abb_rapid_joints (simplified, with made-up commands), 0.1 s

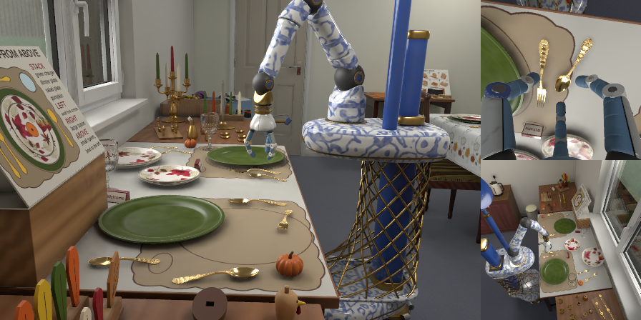R joints -29 33 -2 123 -6 28 -33, 387 157 91, -3 -9 -100, 40 91 -9, 60, tips 0 -46 147, 30 18 147, -29 17 147. Torso joints 557. Base. Camera 477 1662 457, -1 -97 -25, -100 0 2
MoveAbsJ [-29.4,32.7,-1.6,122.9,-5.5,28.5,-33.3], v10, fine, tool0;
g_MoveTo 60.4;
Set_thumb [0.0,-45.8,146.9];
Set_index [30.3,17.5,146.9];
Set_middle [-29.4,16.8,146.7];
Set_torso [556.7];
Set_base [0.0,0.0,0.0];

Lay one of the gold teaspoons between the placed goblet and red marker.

MoveAbsJ [-29.0,31.7,0.6,125.7,-2.6,23.6,-32.0], v150, fine, tool0;
g_MoveTo 40.2;
Set_thumb [0.0,-33.6,147.0];
Set_index [22.6,13.4,146.9];
Set_middle [-21.4,12.6,146.7];
Set_base [-0.1,0.2,0.0];
